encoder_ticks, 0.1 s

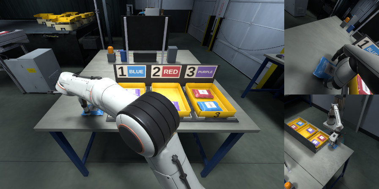R joints -49 26 81 -52 62 49, 583 474 37, 0 -1 -100, 100 0 0, 57, tips 21 12 176, 21 120 178, 9 61 106, -14 57 94, -30 55 85. Torso joints 339. Base. Head 0 38. Camera 28 159 568, 79 0 -62, 0 -100 0
1486,2345,2964,1455,2752,2607,57,21,12,176,21,120,178,9,61,106,-14,57,94,-30,55,85,339,0,0,2048,2049,2479

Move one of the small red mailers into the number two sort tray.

1490,2326,2923,1463,2808,2543,57,21,12,176,21,120,177,9,61,106,-14,57,94,-30,55,85,339,0,0,2048,2050,2481
